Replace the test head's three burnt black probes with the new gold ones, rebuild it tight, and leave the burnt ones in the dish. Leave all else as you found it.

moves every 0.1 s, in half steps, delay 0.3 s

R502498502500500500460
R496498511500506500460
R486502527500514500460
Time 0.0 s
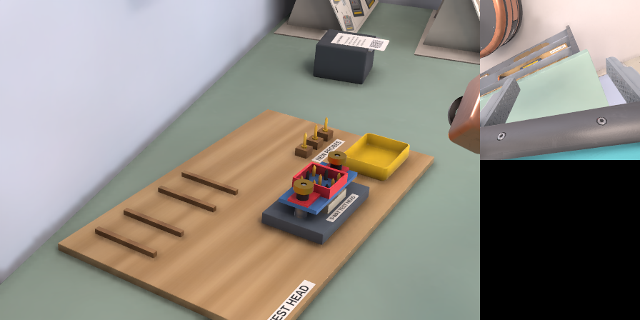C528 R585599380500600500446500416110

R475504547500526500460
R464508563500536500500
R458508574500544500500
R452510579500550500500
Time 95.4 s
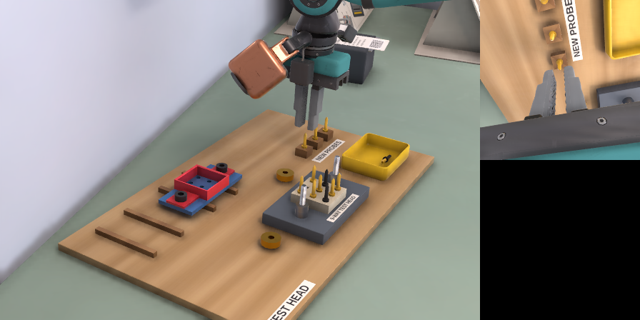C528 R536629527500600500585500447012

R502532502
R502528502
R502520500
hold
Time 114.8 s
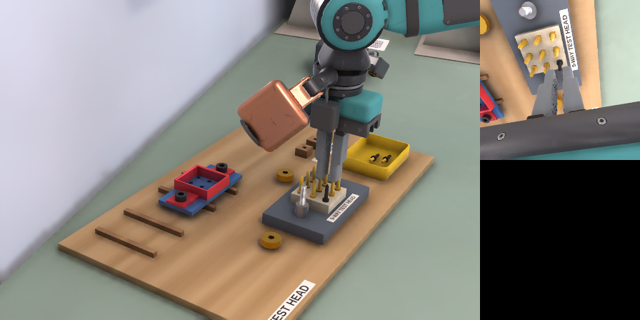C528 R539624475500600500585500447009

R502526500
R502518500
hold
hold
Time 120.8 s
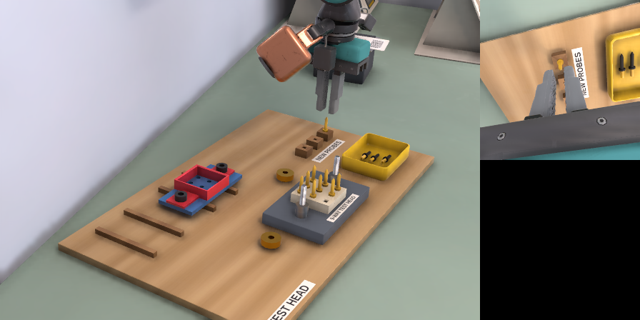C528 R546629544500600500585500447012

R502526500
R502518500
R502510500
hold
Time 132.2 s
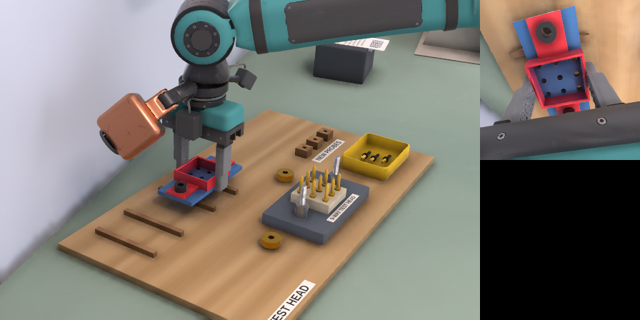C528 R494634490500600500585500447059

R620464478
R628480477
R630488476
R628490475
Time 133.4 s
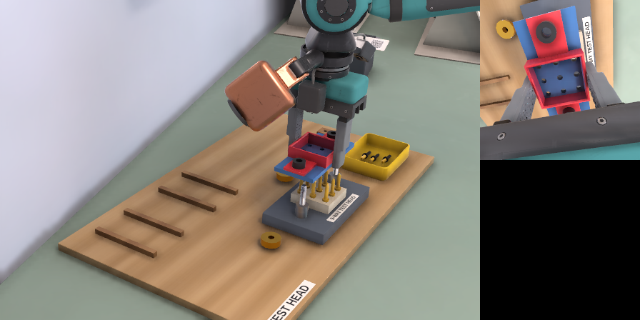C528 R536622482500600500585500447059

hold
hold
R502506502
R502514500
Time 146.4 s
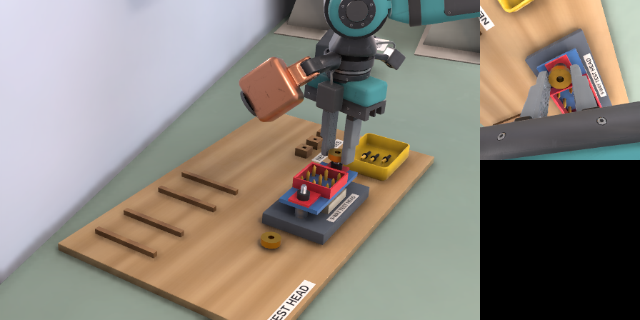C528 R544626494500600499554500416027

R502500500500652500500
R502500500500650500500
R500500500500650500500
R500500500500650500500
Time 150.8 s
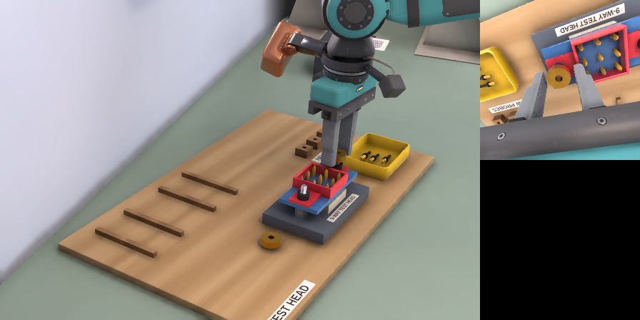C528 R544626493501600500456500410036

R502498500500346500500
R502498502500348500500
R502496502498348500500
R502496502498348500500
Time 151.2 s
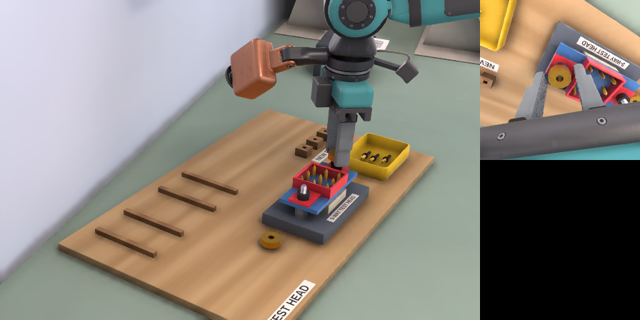C528 R544626493500600500535500406036

R502496502498348500500
R502496500500348500500
R502496500500348500500
R502498500500348500500
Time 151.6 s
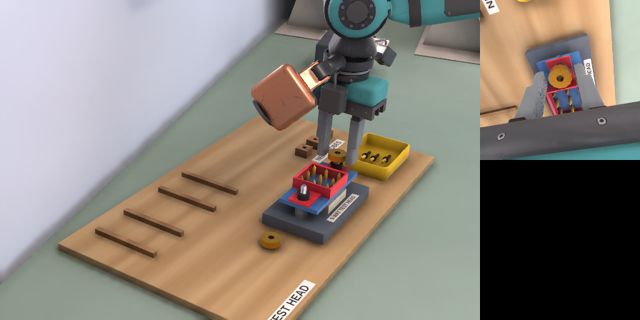C528 R544626494500600500592500461036

R502498500500348500500
R502498502500350500500
R504496501500362500500
R504496501500384500500
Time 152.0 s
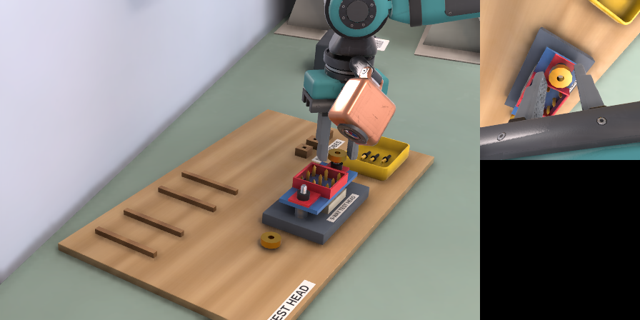C528 R544626493499600500587501549036

R502496500500420498500
R502498500
hold
R502498500502494500464
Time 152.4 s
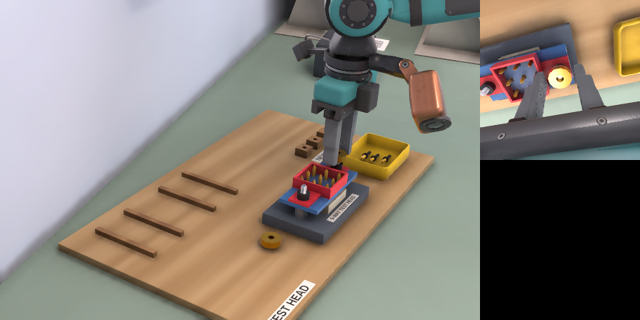C528 R544626494499600499543501590036

hold
hold
hold
hold
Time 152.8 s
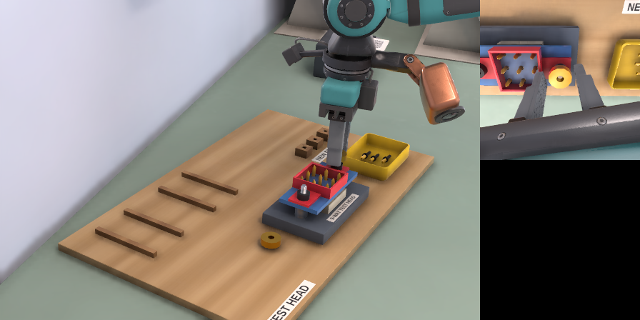C528 R544626493500600500531500595027

hold
R502498500500530500500
R502498500500562500500
R502498500500600500500
R502498500500624500500
R502498500500640500500
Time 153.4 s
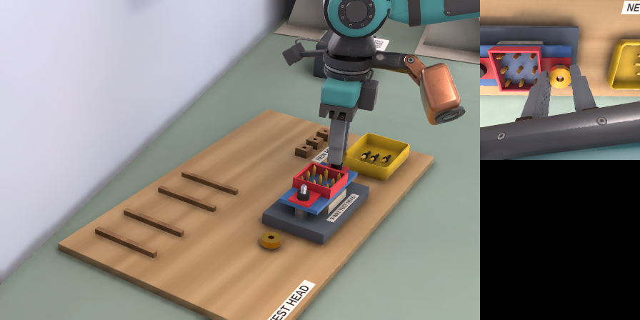C528 R544626494500600500537500593026

R502498500500646500500
R502498500500650502500
R502498500500650502500
R502498500500652502500
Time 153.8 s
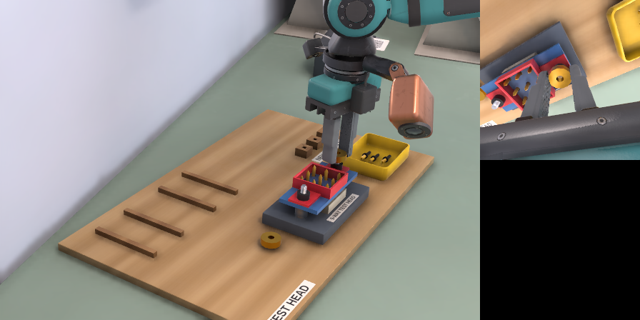C528 R544626494500600500585500552026

R502498500500652502500
R502498500500652502500
R502498500500652502500
R502498500500652500500
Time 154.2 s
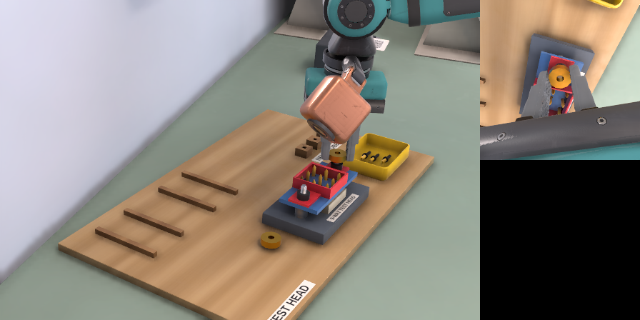C528 R544626494500600500597499476025

R502498500502650500500
R502498500502650500500
R502498500502650500500
R502498500502652500500
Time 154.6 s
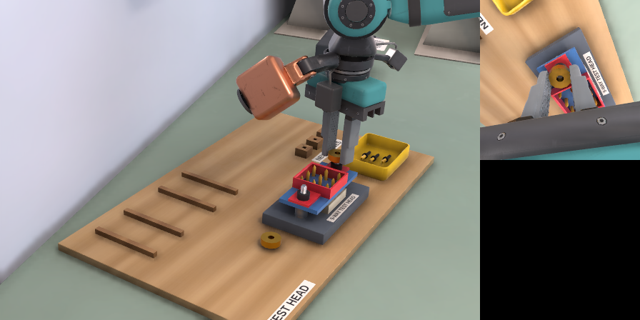C528 R544626493500600499549499413025

R502498500502652500500
R502498500502652500500
R502498500502652500500
R502498502502652500500
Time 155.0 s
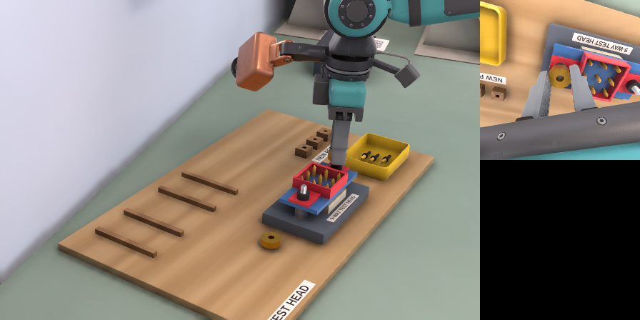C528 R544626493500600499472499404025

R502498502500650498500
R502498502500650498500
R502498502500650498500
R502498502500652498500
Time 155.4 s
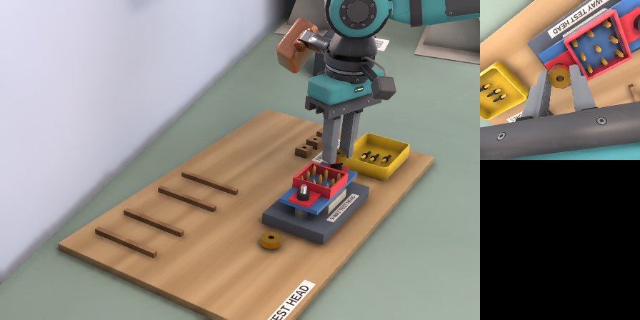C528 R544626493499600500411499454025

R502498500500652498500
R502498500500652498500
R502498500500648498500
R502498502500636498500
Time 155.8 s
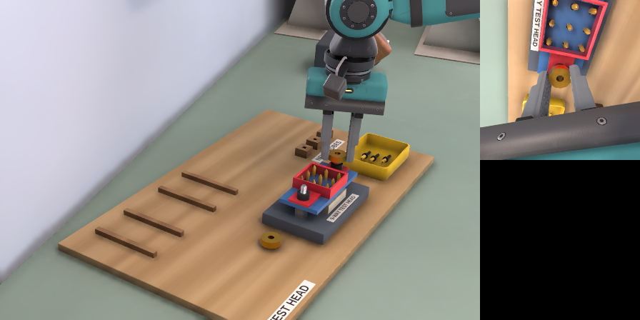C528 R544626493499600500405499532025

R502498502498616498500
R502498502498584500500
R502498502498552500500
R502498500498528500500
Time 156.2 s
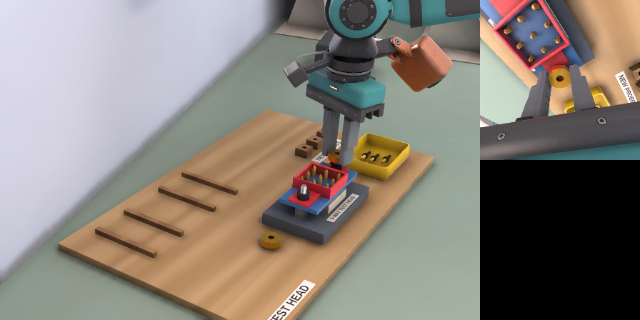C528 R544626493500600501454499589025

R502498500498512500511
hold
hold
R502496502500500500500
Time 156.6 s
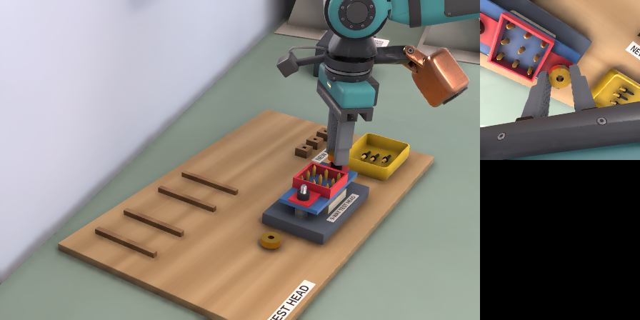C528 R544626493500600500482500598026

hold
hold
hold
R502498500500472500500
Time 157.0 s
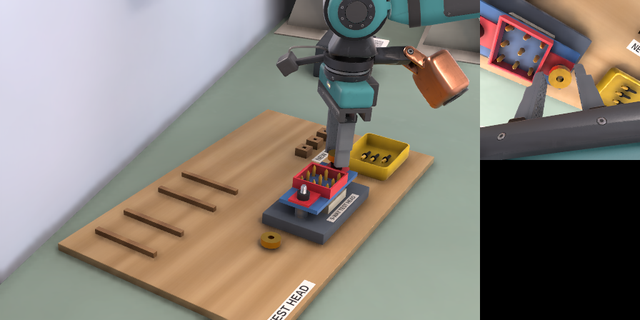C528 R544626494500600500483500599036

R502498500500442500500
R502498500500404500500
R504498499500380500500
R504498499500364502500
R504498499500358502500
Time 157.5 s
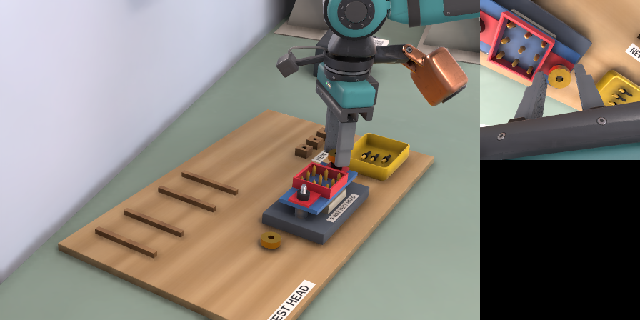C528 R544626494500600500468500595036

R502496500500354502500
R502496502500354500500
R502496502500354500500
R502498502500354500500
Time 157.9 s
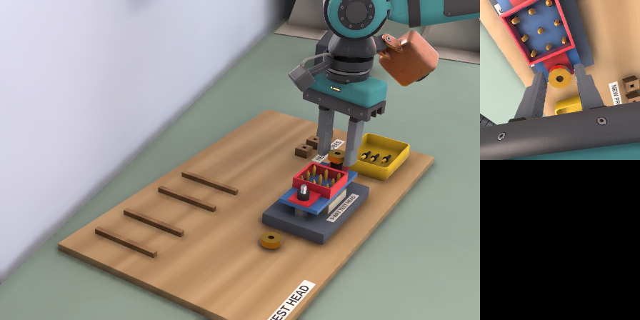C528 R544626493500600500410500543036

R502498500500354502500
R502498500500354502500
R502498500500354502500
R504498501500354502500
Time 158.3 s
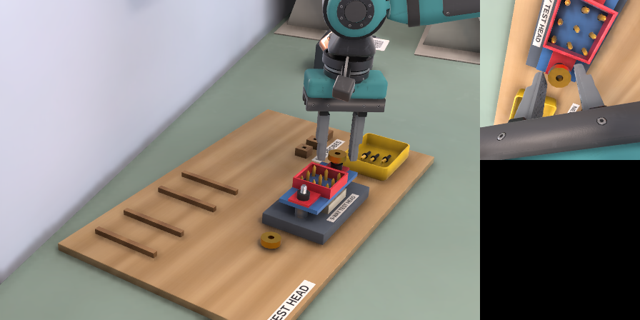C528 R544626494501600500403501476036

R502498502500354500500
R504496501498354500500
R502496500498352500500
R502496500498352500500
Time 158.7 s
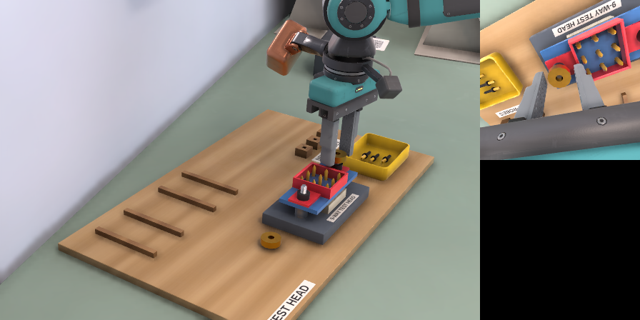C528 R544626493500600500448500415036

R502498500498354502500
R502498500498354502500
R502498502498354500500
R502498502500354500500
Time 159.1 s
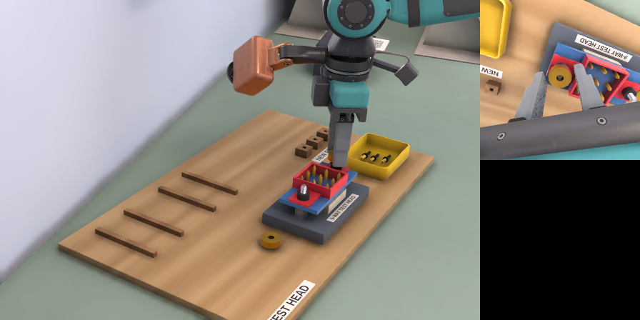C528 R544626493500600500523500403036

R502498502500354500500
R502498500500354500500
R504496499500354500500
R502496500500354500500
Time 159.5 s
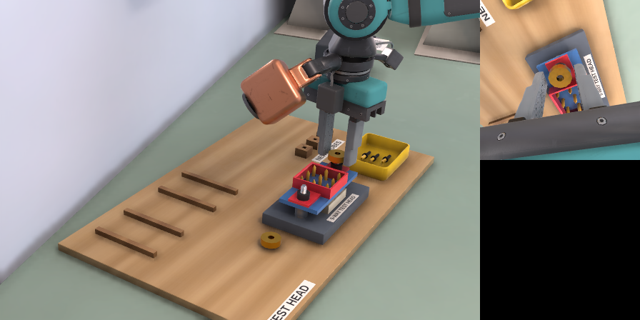C528 R544626494500600500585500447036

R502496502500354500500
R502498502500356500500
R502498502500368498500
R502498500500388498500
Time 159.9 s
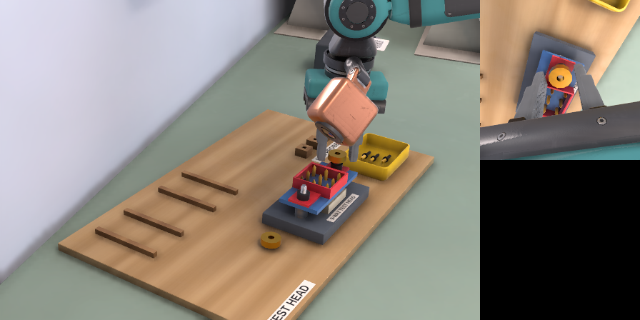C528 R544626493499600500598500521036

R502498500500424498500
R502498500500458500500
hold
R504496499500494500464
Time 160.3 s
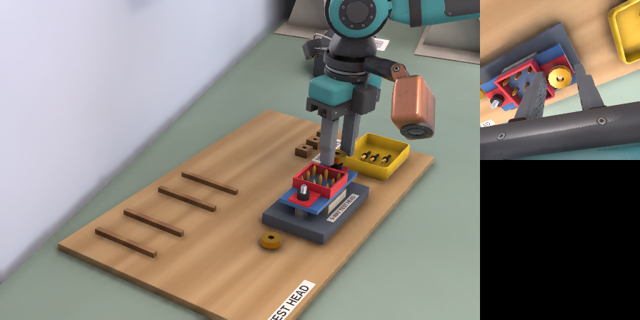C528 R544626494500600500562500578036

hold
hold
hold
hold
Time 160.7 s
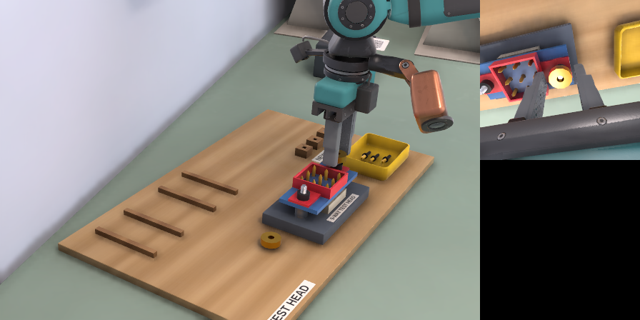C528 R544626494500600500552500585026

hold
R502498500500528500500
R502498500500558500500
R502498500500596500500
R502498500500620500500
R502498500500636500500
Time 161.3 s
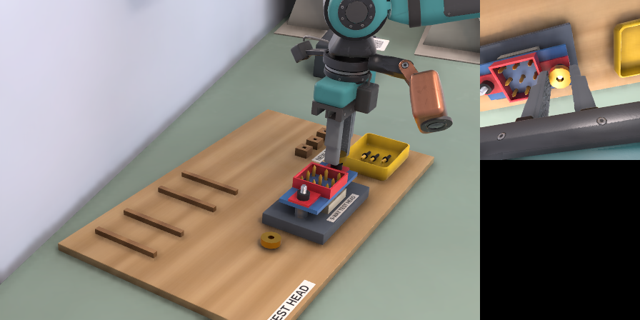C528 R544626494500600500561500580025

R502498500500642500500
R502498500500644500500
R502498500500644500500
R502498500500644500500
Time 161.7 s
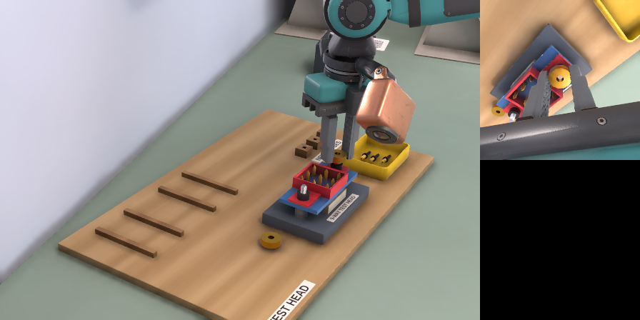C528 R544626494500600500597500525025

R502498500500644500500
R502498500500646500500
R502498500500646500500
R502498500500646500500
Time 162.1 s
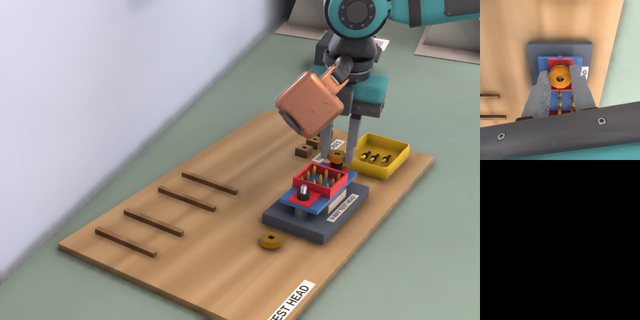C528 R544626494500600500587500451025

R502498500500646500500
R502498500500646500500
R500498500500646500500
R500498500500644500500
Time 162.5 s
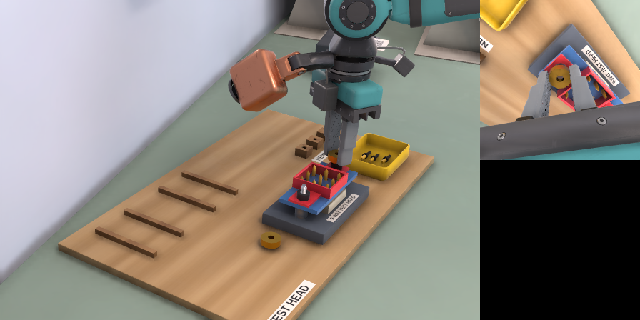C528 R544626493500600500528500404025

R500498500500644500500
R500498500500644500500
R500498500500646500500
R500498502500646500500
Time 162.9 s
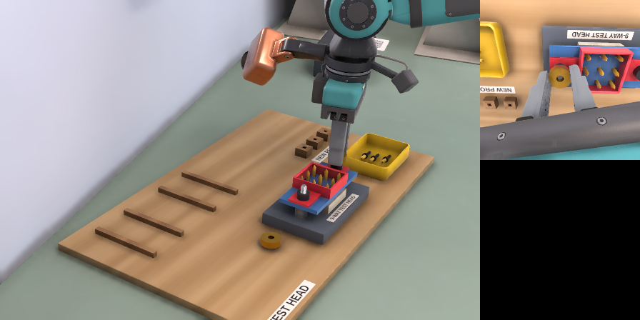C528 R544626493500600500453500412025

R502498502500646500500
R502498502500646500500
R502498502500646500500
R502498502500646500500
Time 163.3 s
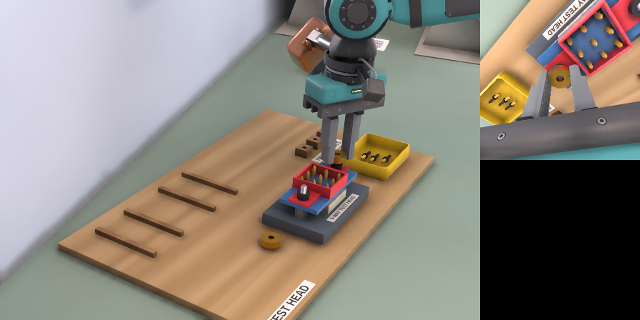C528 R544626493500600500405500470025

R502498502500644500500
R502498502500644500500
R502498502500642500500
R502498502500630500500
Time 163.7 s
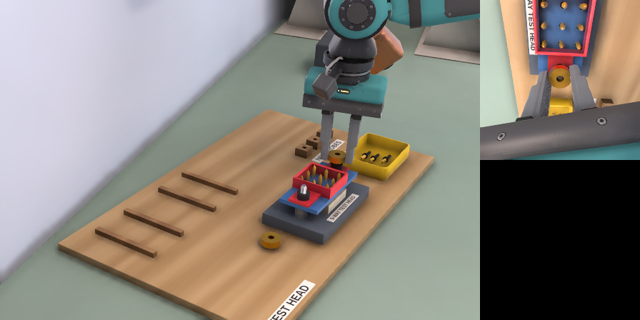C528 R544626493500600500411500545025

R502498502500612500500
R502498502500580500500
R502498502500550500500
R502498502500526500500
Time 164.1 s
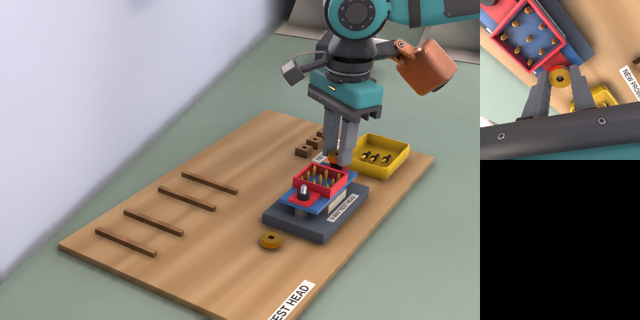C528 R544626493500600500461500592025

R502498502500512500511
hold
hold
hold
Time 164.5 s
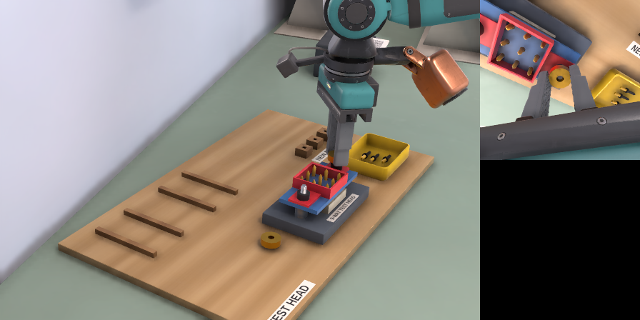C528 R544626493500600500483500598028

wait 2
R502496500500470500500
R502496500500438500500
R502496500500398500500
R502498500498372500500
R502498500498356500500
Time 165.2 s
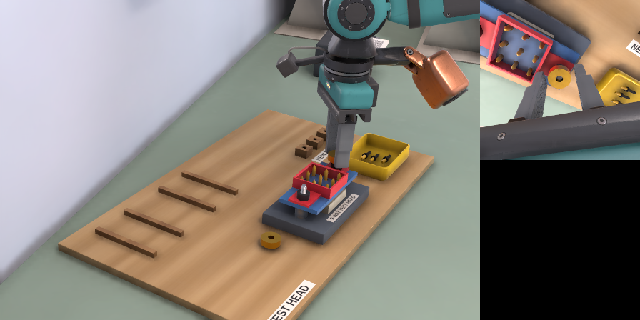C528 R544626494500600500477500597036

R502498500500348502500
R504498499500346502500
R504498499500344502500
R504496501500344502500
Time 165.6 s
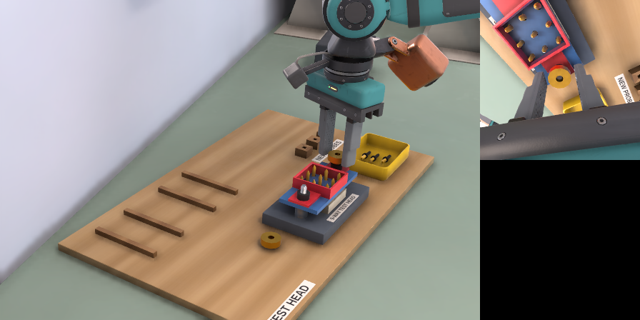C528 R544626494501600499423501563036

R502496502500344502500
R502496502500346502500
R502498500500346502500
R502498500500346500500
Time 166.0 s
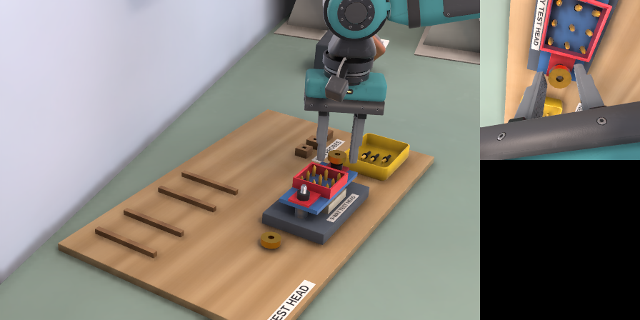C528 R544626493500600500403500476036

R502498500500344500500
R502498502500344500500
R502498502498344502500
R502498502498344502500
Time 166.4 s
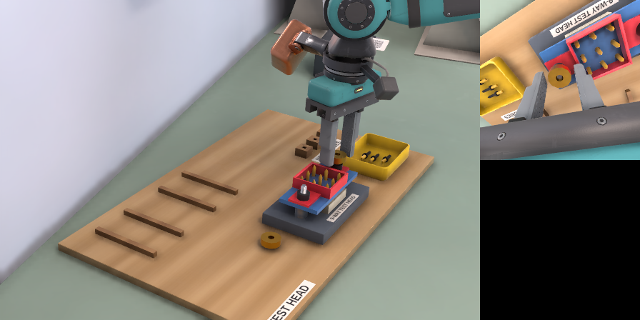C528 R544626493500600500443500418036

R504496501498344500500
R504496499500344500500
R502496500500346500500
R502498500498346500500
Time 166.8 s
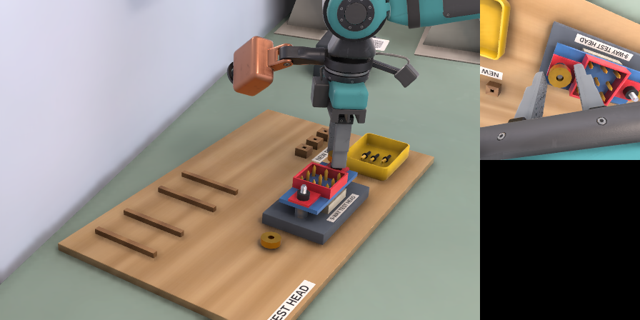C528 R544626494500600500522500402036

R502498502498346500500
R502498502498344500500
R502498502500344500500
R502496500500344500500
